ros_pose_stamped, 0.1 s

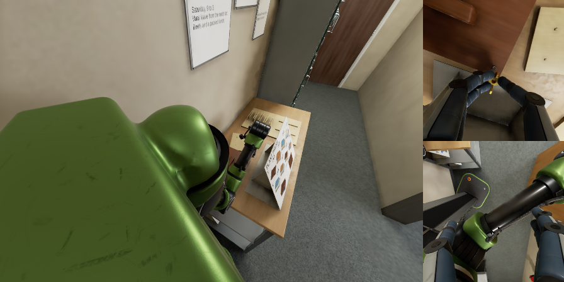R 236 -245 1355, 1 0 -100, 60 -80 1, 126, tips 0 -75 146, 12 74 147, -12 74 147. L 493 463 906, -5 -5 -100, 66 75 -7, 7, tips 0 16 146, 12 -7 146, -12 -10 146. Base. Head 66 46. Camera 67 74 1555, 28 64 -72, 91 -41 0
right_pose: {position: {x: 0.2356, y: -0.2447, z: 1.3550}, orientation: {x: 0.949, y: 0.314, z: 0.005, w: 0.003}}
right_gripper: {position: 0.1261}
right_thumb: {thumb_x: 0.0000, thumb_y: -0.0749, thumb_z: 0.1456}
right_index: {index_x: 0.0115, index_y: 0.0736, index_z: 0.1467}
right_middle: {middle_x: -0.0115, middle_y: 0.0736, middle_z: 0.1467}
left_pose: {position: {x: 0.4931, y: 0.4629, z: 0.9055}, orientation: {x: -0.351, y: -0.936, z: 0.032, w: 0.012}}
left_gripper: {position: 0.0073}
left_thumb: {thumb_x: 0.0000, thumb_y: 0.0159, thumb_z: 0.1461}
left_index: {index_x: 0.0115, index_y: -0.0068, index_z: 0.1463}
left_middle: {middle_x: -0.0115, middle_y: -0.0102, middle_z: 0.1464}
base: {forward: 0.0000, left: 0.0000, turn_left: 0.000}
head: {pan: 1.152, tilt: 0.801}

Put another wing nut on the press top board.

right_pose: {position: {x: 0.2354, y: -0.2449, z: 1.3549}, orientation: {x: 0.949, y: 0.314, z: 0.004, w: 0.003}}
left_pose: {position: {x: 0.4914, y: 0.4632, z: 0.9039}, orientation: {x: -0.351, y: -0.936, z: 0.030, w: 0.010}}
left_gripper: {position: 0.0005}
left_thumb: {thumb_x: 0.0000, thumb_y: 0.0100, thumb_z: 0.1443}
left_index: {index_x: 0.0115, index_y: -0.0031, index_z: 0.1446}
left_middle: {middle_x: -0.0115, middle_y: -0.0043, middle_z: 0.1438}
base: {forward: -0.0002, left: -0.0001, turn_left: 0.000}
